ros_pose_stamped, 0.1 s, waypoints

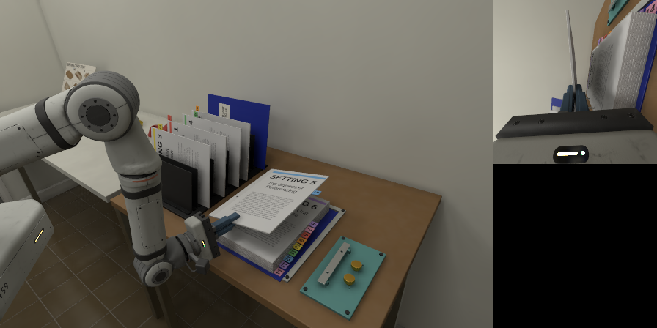R 635 120 95, 87 49 4, 12 -14 -98, 4. Base. Camera 621 -510 609, 8 87 -49, 99 -14 -8
pose: {position: {x: 0.6350, y: 0.1201, z: 0.0948}, orientation: {x: -0.628, y: 0.295, z: -0.421, w: 0.584}}
gripper: {position: 0.0036}
base: {forward: 0.0000, left: 0.0000, turn_left: 0.000}

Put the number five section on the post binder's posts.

pose: {position: {x: 0.6359, y: 0.1188, z: 0.0846}, orientation: {x: -0.626, y: 0.294, z: -0.420, w: 0.588}}
gripper: {position: 0.0000}
base: {forward: -0.0001, left: 0.0000, turn_left: 0.000}
